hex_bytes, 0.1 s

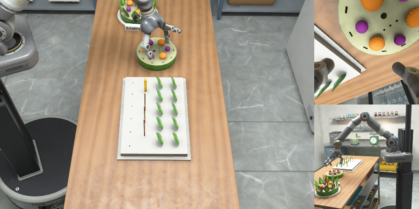R 25 1160 1215, 28 95 -15, 62 -6 78, 100, tips 0 -68 176, 30 125 157, 0 55 178, -30 122 160. Base. Camera 1293, 1 80 60, 100 -1 0

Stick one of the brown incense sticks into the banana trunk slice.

7897767E08077EB82B7728008277FE8008008008007D8801800800800800800800
